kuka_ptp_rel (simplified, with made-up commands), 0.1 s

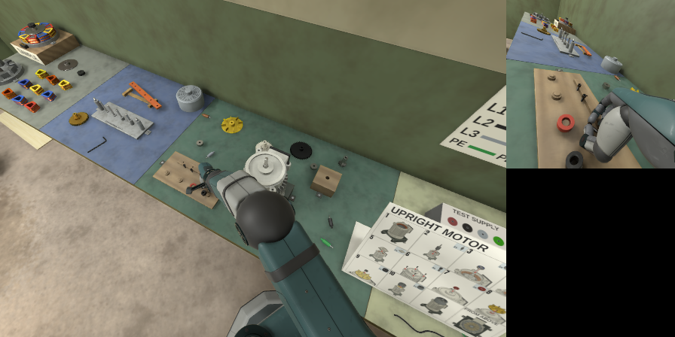R joints -90 69 73 -5 24, 37 720 796, -24 15 -96, 33 94 6, 0, tips 18 36 106, 19 56 107, 7 43 68. Torso joints 671. Base. Head 58 58. Camera -23 232 1609, 28 45 -85, 85 -53 0

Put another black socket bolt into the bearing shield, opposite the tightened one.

PTP_REL {A1 0.03, A2 -0.49, A3 1.74, A4 -2.93, A5 3.49}
